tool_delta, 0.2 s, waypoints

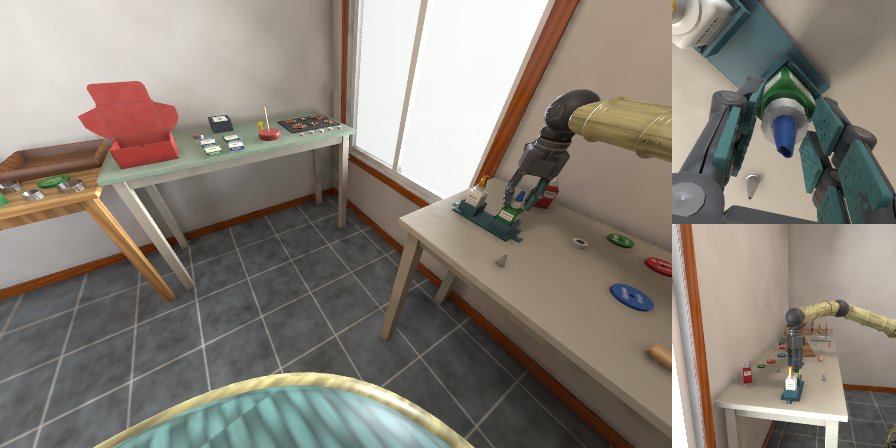R 524 362 548, 1 100 0, 88 -1 -48, 40. Base. Camera 1329, 0 64 77, 100 0 0

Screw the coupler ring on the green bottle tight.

R500500499500500447500 B500500500
